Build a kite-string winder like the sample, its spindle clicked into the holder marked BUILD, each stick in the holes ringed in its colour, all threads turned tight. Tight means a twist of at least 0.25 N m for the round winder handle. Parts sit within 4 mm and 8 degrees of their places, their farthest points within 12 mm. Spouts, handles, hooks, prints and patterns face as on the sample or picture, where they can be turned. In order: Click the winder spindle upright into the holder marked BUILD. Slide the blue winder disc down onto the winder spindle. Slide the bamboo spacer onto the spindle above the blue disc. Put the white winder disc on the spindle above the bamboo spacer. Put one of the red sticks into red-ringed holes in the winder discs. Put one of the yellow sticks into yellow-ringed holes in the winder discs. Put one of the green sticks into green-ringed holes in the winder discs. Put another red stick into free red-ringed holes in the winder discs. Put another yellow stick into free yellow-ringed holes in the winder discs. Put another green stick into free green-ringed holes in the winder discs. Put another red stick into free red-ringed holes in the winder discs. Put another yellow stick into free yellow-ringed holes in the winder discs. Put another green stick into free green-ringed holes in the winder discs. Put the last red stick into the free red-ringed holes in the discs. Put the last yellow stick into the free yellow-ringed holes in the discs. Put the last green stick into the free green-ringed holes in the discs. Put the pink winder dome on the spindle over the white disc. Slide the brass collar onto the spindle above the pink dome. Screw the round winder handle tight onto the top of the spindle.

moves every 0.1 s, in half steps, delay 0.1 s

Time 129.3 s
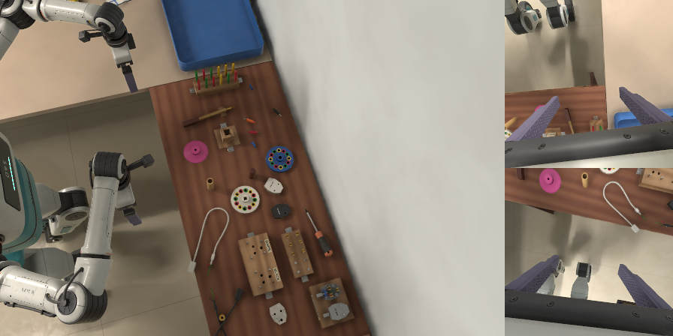C569 R433811344500600500534500406128e424755270 L419821453500600500466500594128e348771471

hold
R500496500 L500494500
R500484500e500484500 L500484500e500484500
R500474500e500472500 L500474500e500472500
R500476500e500474500 L500476500e500474500
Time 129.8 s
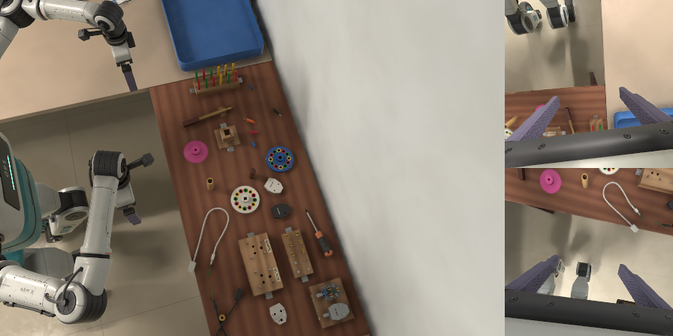C569 R433809344500600500534500406128e424754270 L419818453500600500466500594128e348770471

R500490500
hold
hold
hold
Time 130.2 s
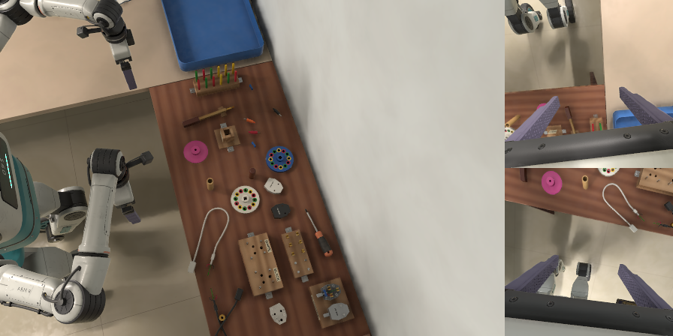C569 R433807344500600500534500406128e424751270 L419816453500600500466500594128e348767471

B501500500
B507500498
B518500494
B531500489
B543499485
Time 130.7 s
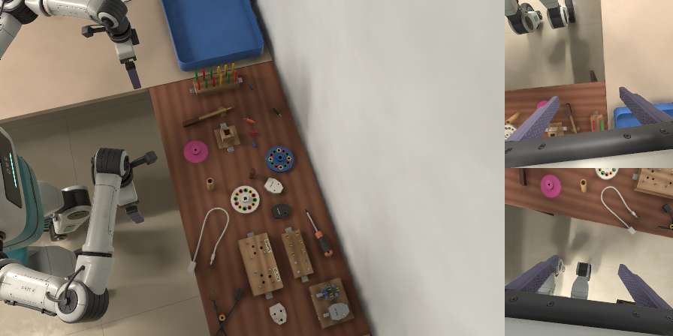C569 R439806344500600500532500405128e429751271 L427816454500600500468500595128e357767473

B552499482
B559499481
B562499479
B563499479
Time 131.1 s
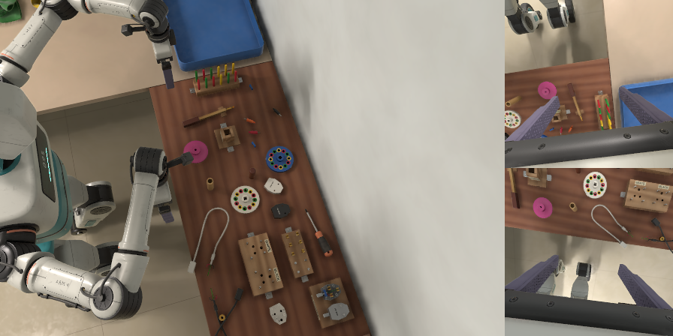C569 R463806345500600500526500404128e449751272 L458816456500600500474500596128e388767479

R500500498 L500500498 B561499479
B556499481
B548499483
B538499487
